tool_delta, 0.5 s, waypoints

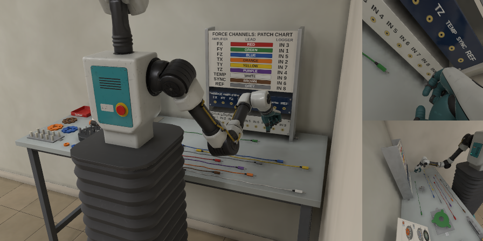R 398 630 1431, 21 98 -5, 45 -5 89, 9, tips 18 30 107, 18 65 108, 6 44 75, -10 40 66, -22 39 60. Base. Camera 736, -2 36 93, 100 5 0

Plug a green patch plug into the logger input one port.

R500500500500500500501t500500500i500500500m500500500r500500500l501500500 B524596500
